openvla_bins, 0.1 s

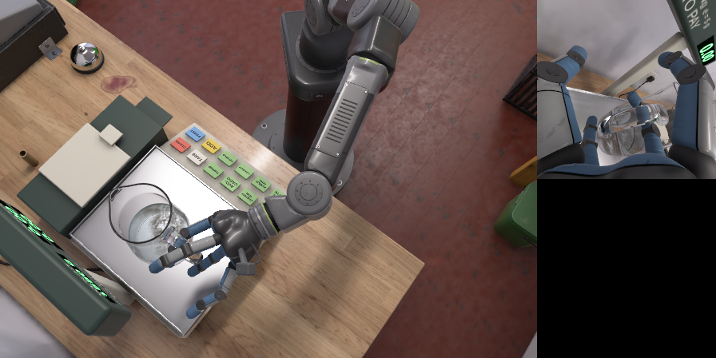R -153 147 749, -88 47 3, -44 -85 30, 72, tips 0 -76 146, 66 0 149, 0 12 147, -90 0 145. Camera 1013, 1 -34 -94

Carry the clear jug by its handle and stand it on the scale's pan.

132 123 129 128 126 129 123 128 128 128 129 128 128 128 128 128 128 128 128
